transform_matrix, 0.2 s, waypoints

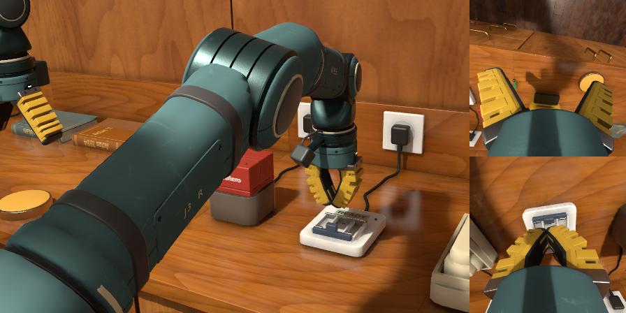R 742 -134 93, 5 0 -100, -1 100 0, 0. L 487 263 223, 0 0 -100, 0 100 0, 87. Camera -52 -467 490, 78 51 -35, 53 -85 -6
right matrix: -0.999 -0.007 0.048 0.742 -0.007 1.000 0.004 -0.134 -0.048 0.004 -0.999 0.093; gripper: 0.000
left matrix: -1.000 0.000 0.001 0.487 0.000 1.000 0.000 0.263 -0.001 0.000 -1.000 0.223; gripper: 0.087

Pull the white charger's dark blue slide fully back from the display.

right matrix: -0.998 -0.007 0.057 0.752 -0.007 1.000 0.004 -0.129 -0.057 0.003 -0.998 0.076
